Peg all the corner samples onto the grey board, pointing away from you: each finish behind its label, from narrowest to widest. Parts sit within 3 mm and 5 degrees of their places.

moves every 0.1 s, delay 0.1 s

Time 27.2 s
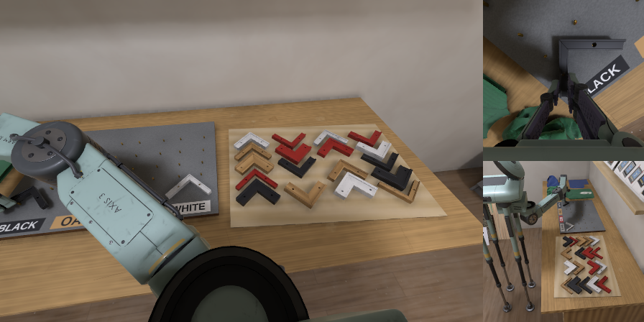C550 R337617314500600500578500438014e427562305 E492550

R501505500
R501505500
R500506500
R500505500
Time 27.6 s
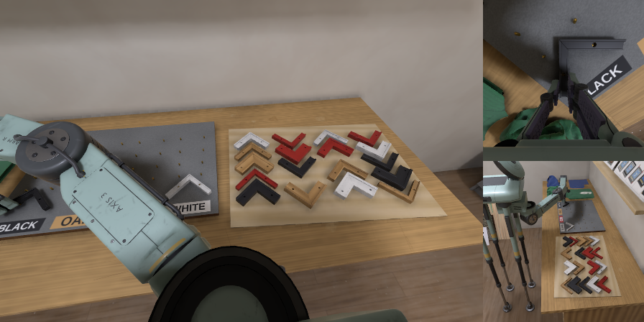C550 R337619314500600500578500438014e427563306 E492550

R500505500
R500505500
R500504500
R500504500
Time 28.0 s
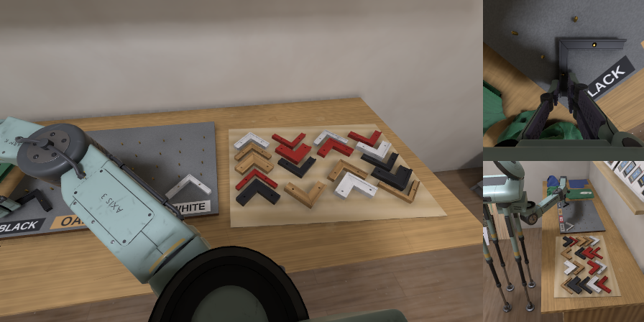C550 R337621314500600500578500438014e427563306 E492550

hold
R500503500
hold
hold
R500500500500500500500
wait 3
R500500500500500500510
R500500500500500500504
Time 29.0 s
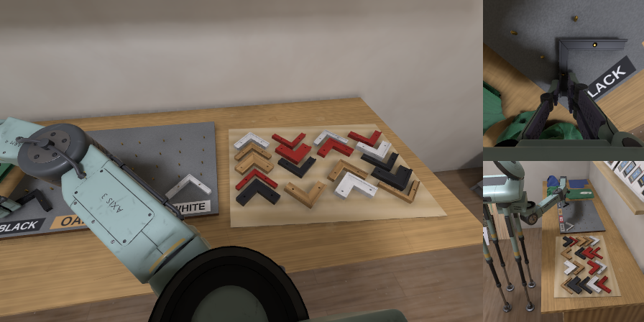C550 R337621314500600500578500438014e427563306 E492550

hold
hold
hold
R500498500
R500494500
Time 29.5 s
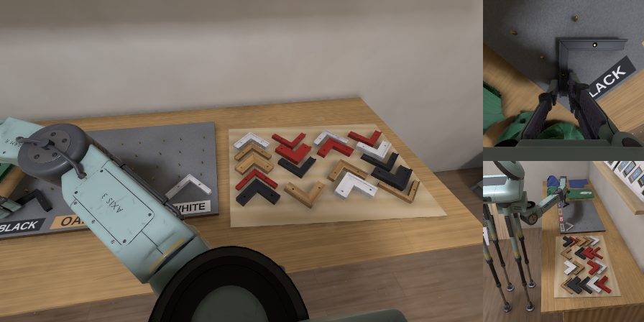C550 R337621314500600500578500438018e427563306 E492550

R500487500
R501483500500501500503
R503482501
R509483502
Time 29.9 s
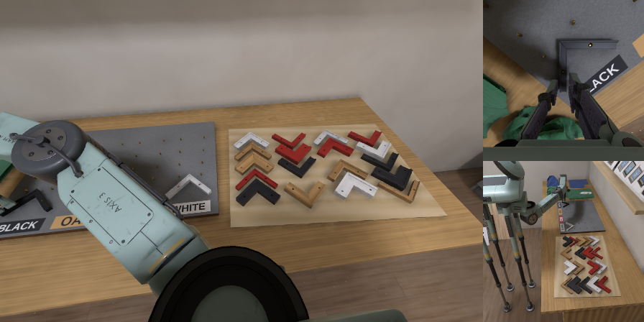C550 R338615314500600500578500437021e427560306 E492550

R521486503
R535492504
R547496507
R557499509499500500500
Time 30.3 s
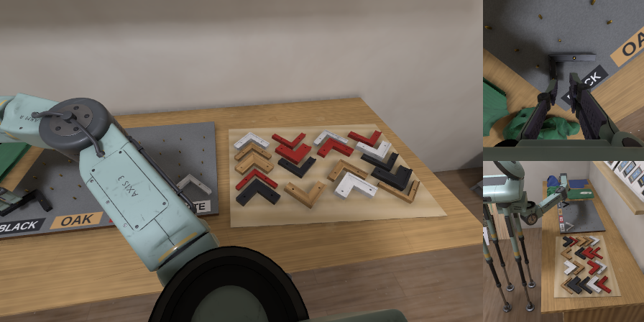C550 R350611315500600501578501437021e441555318 E492550

R564500510499501500500
R566500509
R566500509
R567500509
